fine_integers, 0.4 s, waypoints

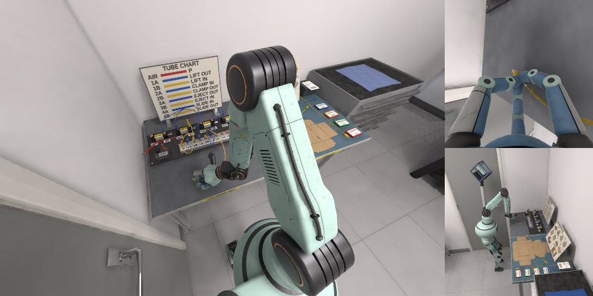R 371 191 43, 36 65 -67, -33 -59 -74, 0, tips 0 -3 140, 10 3 143, -10 2 143. Base. Head -20 53. Camera 38 185 709, 56 -21 -80, -34 -94 0
37126,19057,4322,-22470,5866,-2587,0,0,-300,13960,997,283,14325,-954,236,14299,0,0,0,-3503,9262

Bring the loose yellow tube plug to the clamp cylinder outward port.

37120,19058,5027,-22464,5860,-2573,2733,0,1378,12690,-2212,-1235,11406,2215,-1243,11446,4,1,0,-3497,9262
